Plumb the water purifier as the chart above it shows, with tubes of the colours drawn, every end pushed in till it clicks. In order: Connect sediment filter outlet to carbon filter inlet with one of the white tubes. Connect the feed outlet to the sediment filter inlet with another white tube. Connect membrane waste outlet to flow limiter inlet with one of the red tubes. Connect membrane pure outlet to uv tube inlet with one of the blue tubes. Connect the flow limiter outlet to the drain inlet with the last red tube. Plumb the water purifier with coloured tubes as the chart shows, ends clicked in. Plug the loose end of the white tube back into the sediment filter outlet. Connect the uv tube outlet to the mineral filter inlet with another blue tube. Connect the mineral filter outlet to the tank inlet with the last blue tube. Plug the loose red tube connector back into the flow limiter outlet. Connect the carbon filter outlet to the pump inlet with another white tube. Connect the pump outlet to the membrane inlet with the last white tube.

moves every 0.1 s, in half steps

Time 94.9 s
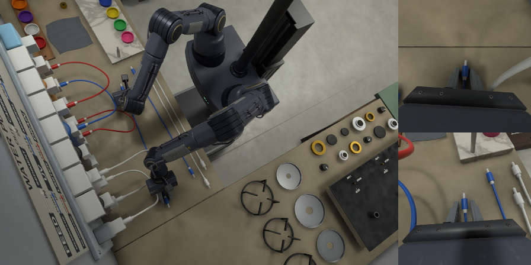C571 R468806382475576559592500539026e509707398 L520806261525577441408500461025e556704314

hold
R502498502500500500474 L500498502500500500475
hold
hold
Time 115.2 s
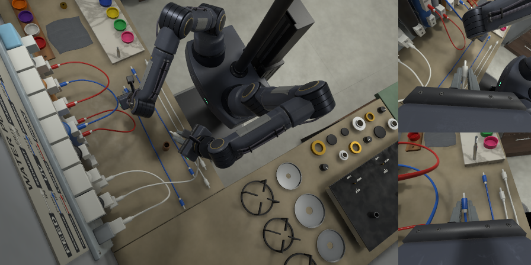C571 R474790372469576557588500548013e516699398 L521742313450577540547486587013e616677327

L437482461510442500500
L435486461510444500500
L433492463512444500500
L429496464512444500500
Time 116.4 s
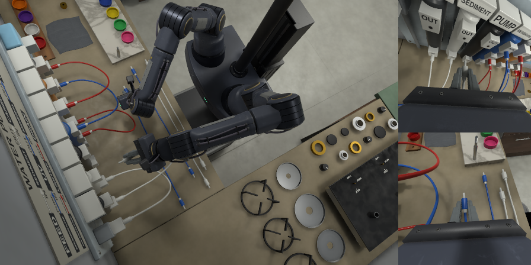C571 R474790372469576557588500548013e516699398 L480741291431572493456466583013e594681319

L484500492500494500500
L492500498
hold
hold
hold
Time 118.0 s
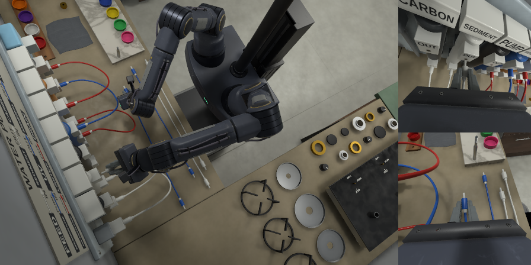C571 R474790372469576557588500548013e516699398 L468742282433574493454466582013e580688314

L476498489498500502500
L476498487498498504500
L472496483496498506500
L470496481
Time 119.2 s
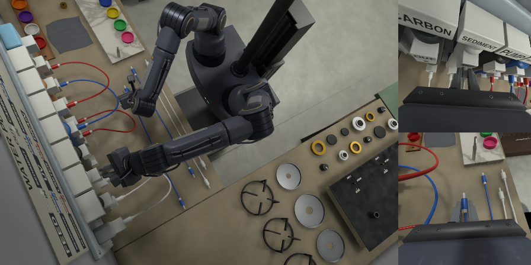C571 R474789372469576557588500548013e516699398 L464742280433574493454466582013e574691312

L498498500500498504500
L504498504500498502500
L506500506500500500500
hold
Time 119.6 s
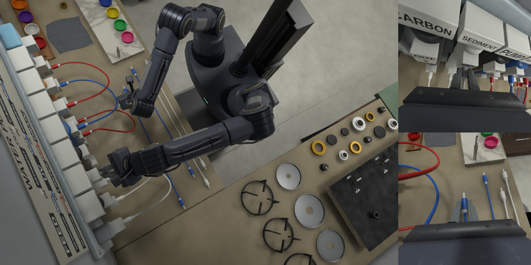C571 R473790372469576557588500548013e516699398 L464742280433574493454466582013e576690313

hold
hold
L506500506500500498512
hold
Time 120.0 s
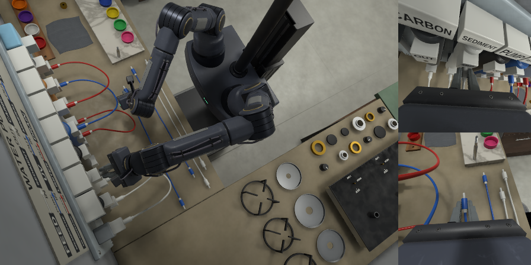C571 R474790372469576557588500548013e516699398 L464742280433574493454466582013e576690313

hold
hold
L504496502
hold
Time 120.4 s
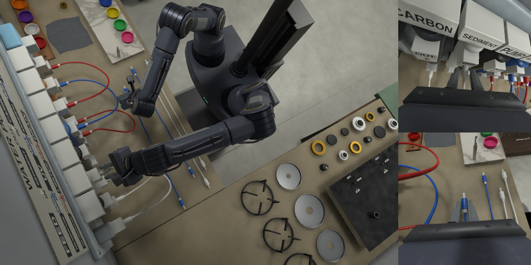C571 R474790372469576557588500548013e516699398 L464742280433574493454466582025e577690313

hold
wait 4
L500498504
hold
hold
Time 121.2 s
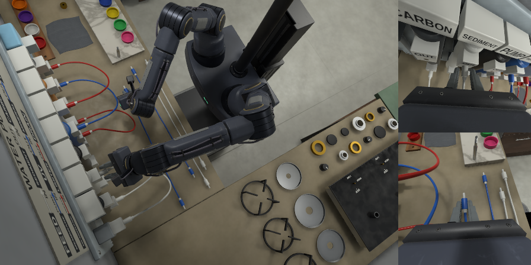C571 R474790372469576557588500548013e516699398 L464742280433574493454466582025e576690313

hold
L510486502500498500500
L524472499500496500500
L550456495498488498500
L572450490496480496505
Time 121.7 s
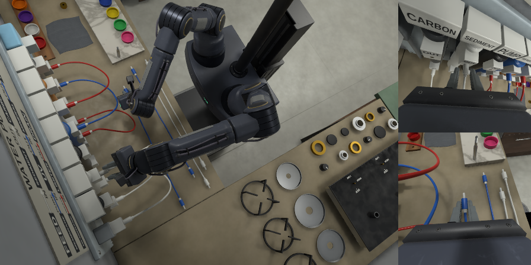C571 R474790372469576557588500548013e516699398 L469738279434574491451466580025e581687315

L594454492496472492500
L608468492496466490500
L614484493496464490500
L618498495496462490500
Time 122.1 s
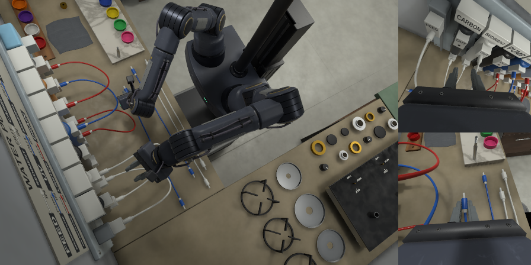C571 R474790372469576557588500548013e516699398 L486731278441577477435471570030e595678324

L618512499496462490500
L614526501494462490500
L608540502494462490500
L600554500496462488500
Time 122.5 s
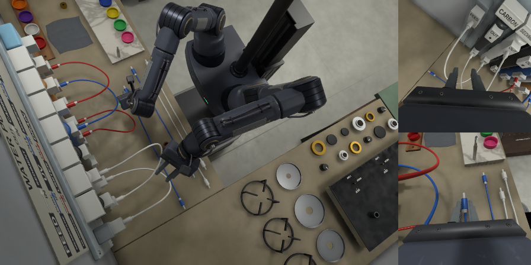C571 R474790372469576557588500548013e516699398 L513736277456579458415479549030e610675331

L592566498496462488500
L580574494496462490500
L568584488496462490500
L554590483496462490500
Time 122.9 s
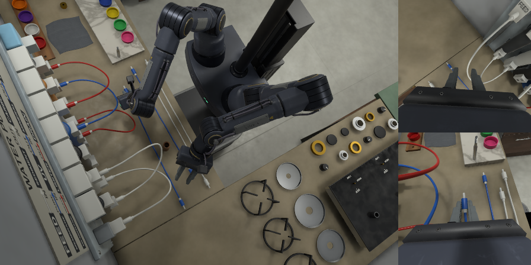C571 R474790372469576557588500548013e516699398 L530751275475580446404486525030e613675332

L538594479496462490500
L527596473494460490500e413512472
L517594468494460490500
L509588466496462490500
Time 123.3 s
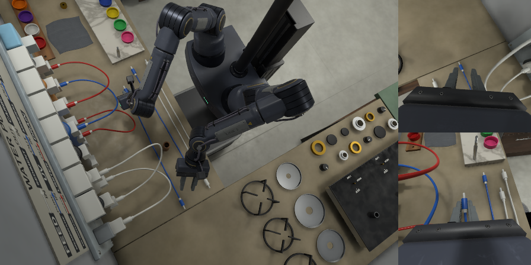C571 R474790372469576557588500548013e516699398 L536771269497579439400494498030e597677327

L501584464496464492500
L499578464496468492500
L497562470496474494500
L498542480498484496500
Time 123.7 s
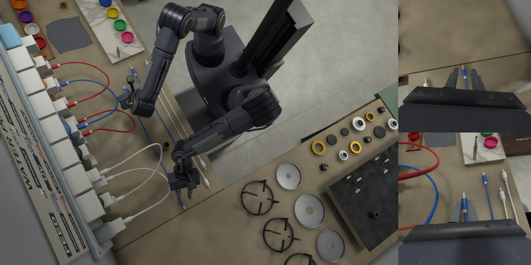C571 R474790372469576557588500548013e516699398 L535787261515577438403500475030e576685321

L498518492498492498500
L502504498
hold
hold
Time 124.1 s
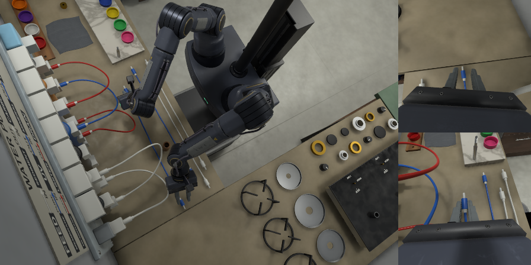C571 R474790372469576557588500548013e516699398 L535790260518577438404500472030e573687320

L500498502
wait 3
L500508502
L500520502
L502536502
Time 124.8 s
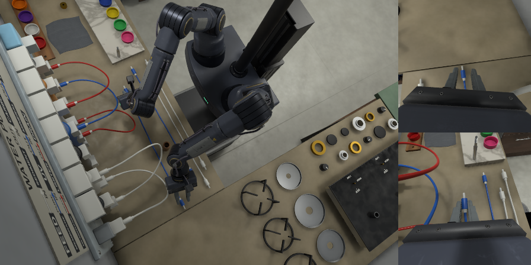C571 R474790372469576557588500548013e516699398 L535792260518577438404500472030e571688320

L502546502
L500550502
L500548502
L500536502
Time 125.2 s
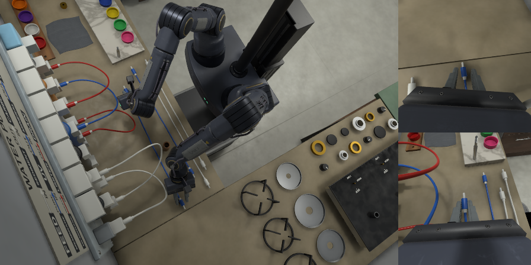C571 R474790372469576557588500548013e516699398 L535800260518577438404500472030e565693318

L500526502
L500514502
L502508502
hold
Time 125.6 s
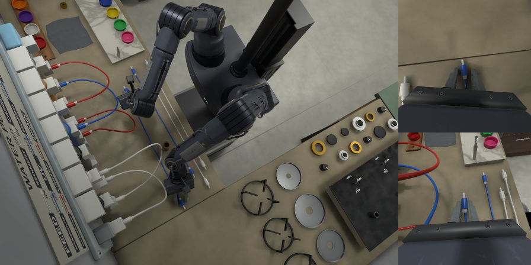C571 R474790372469576557588500548013e516699398 L535806260518577438404500472030e562695318

hold
hold
L500498502500500500470
hold
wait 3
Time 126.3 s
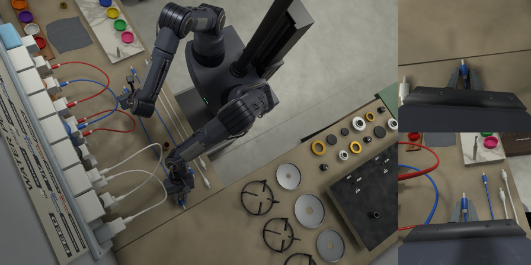C571 R474790372469576557588500548013e516699398 L535806260518577438404500472017e562695318

hold
hold
hold
hold
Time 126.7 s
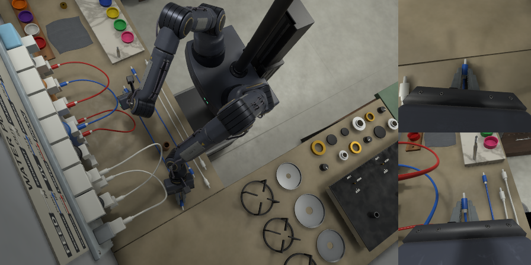C571 R474790372469576557588500548013e516699398 L535806260518577438404500472012e562695318

hold
hold
hold
R500488502 L502482504
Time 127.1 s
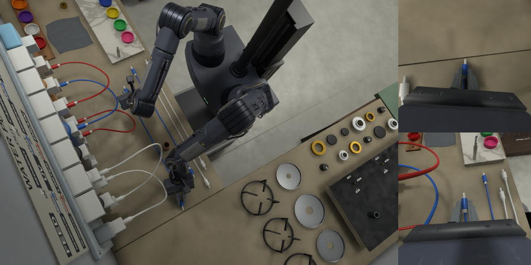C571 R474790372469576557588500548013e516699398 L535806260518577438404500472012e562695318

R500476504 L504462504
R502456506e500484518 L504430504
R502442508 L506406504
R500430508 L506388506
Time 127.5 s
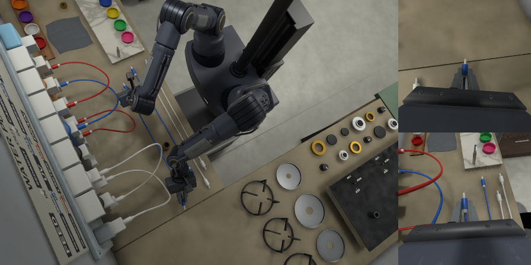C571 R474782373469577557588500548013e517696402 L536794260518577438404500472012e570689320

R498428508 L506386510500502500500
R496430510500494500500 L506392522500506500500
R494434514500486500500 L505398536500512500500
R490440520498476500500 L501410560500522502500
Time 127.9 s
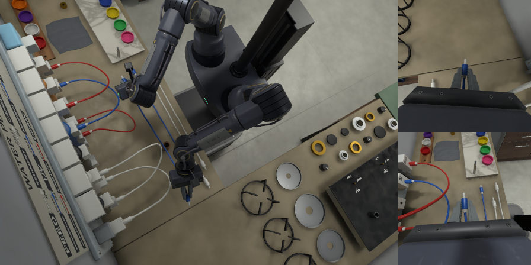C571 R473768374467577555586500552013e520690408 L537772264515577438403500476012e586680326

R489448526496470502500 L496424580500530502500
R485450530496464502500 L484436596500536502500
R485454530496462502500 L474446603500538502500
R483458528496462500500 L464456607502538502500
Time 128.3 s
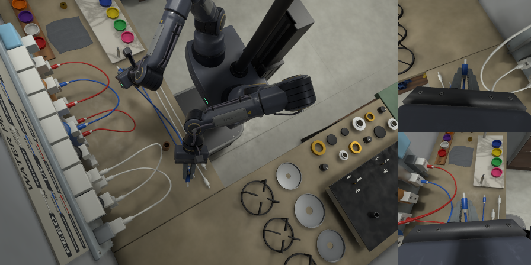C571 R470758380454577543571502571013e524681421 L534758282498577436400498500012e602675331

R483462528494464500500 L458464605502536502500
R483464528494466500500 L448472605502538502500
R485466526496466502500 L444478605502538502500
R483468526496466502500 L440482605502538502500
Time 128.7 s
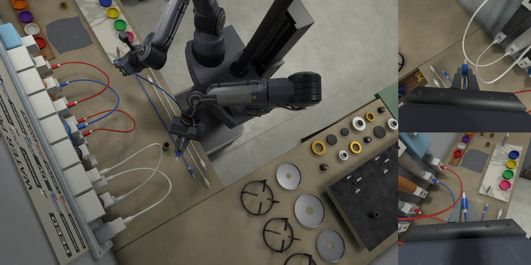C571 R466751385445578528551505586013e527676436 L524752303481578440404497527012e606674334

R481472526496466500500 L436486605502540504500
R479474526496466500500 L432488606500540504500
R481478524496466502500 L430490602500538504500
R478480522496464502500 L428492600502534502500
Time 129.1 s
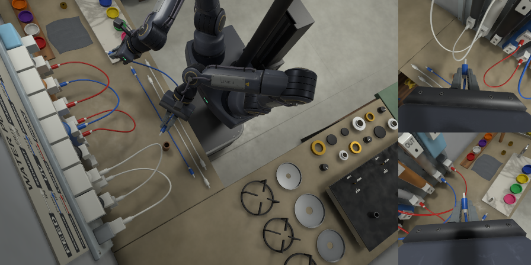C571 R462746390439579512528508596013e530674450 L510750324464577448415495552012e601674336

R476480521496464500500 L426494598502534502500
R472482519494464500500 L424496596502534502500
R470486519494462500500 L422498594502534504500
R466488515496464500500 L422502588502532504500
